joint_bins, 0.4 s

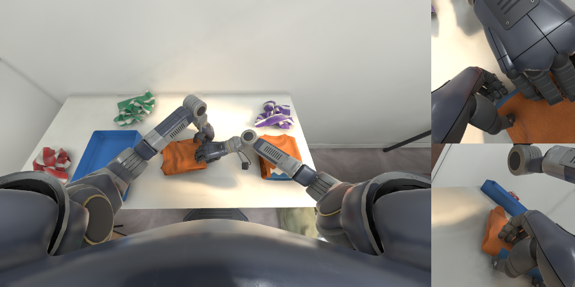R joints 49 34 -98 82 104 -55 -88, 340 55 26, -8 49 -87, -15 85 50, 34, tips 15 23 124, 21 72 126, 4 72 125, -13 73 121, -28 74 110. L joints 19 41 -64 78 41 -92 -36, 446 77 25, -9 49 -87, -15 85 50, 36, tips 15 -21 124, 21 -72 125, 4 -72 125, -13 -73 122, -28 -75 109. Torso joints 619. Base. Head 0 62. Camera 97 -1 661, 47 0 -88, 0 -100 0

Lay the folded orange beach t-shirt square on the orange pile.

127 128 128 128 128 128 128 110 127 124 129 128 128 128 128 128 128 128 128 128 128 128 128 128 128 128 128 128 128 128 96 128 128 128 129 128 129 128 128 128 128 128 128 128 128 128 128 128 128 128 128 128
